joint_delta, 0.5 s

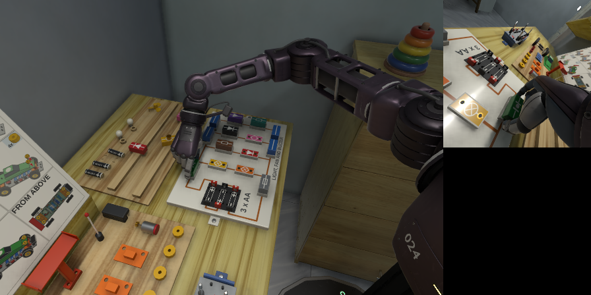R joints 75 75 -87 86 122 -62 -73, 454 -342 39, 2 -1 -100, 33 94 0, 34, tips 12 7 104, 12 71 105, 5 37 58, -8 34 50, -18 33 46. Torso joints 567. Base. Camera 416 133 568, -6 -71 -70, -100 6 2

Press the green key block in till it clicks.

R521506514505495467523482t500513500i500488500m500500504r500500504l500500504 B500500500
